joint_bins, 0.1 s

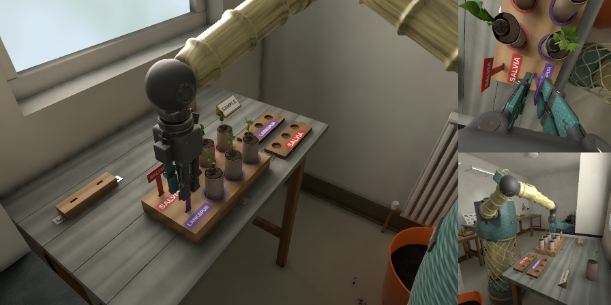R joints 113 16 70 106 108 72 -10, 638 116 976, 0 0 -100, -100 -5 0, 20. Torso joints 614. Camera 258 434 1451, 49 -61 -62, -78 -62 0

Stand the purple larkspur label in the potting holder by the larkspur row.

129 128 129 128 130 129 127 47 128
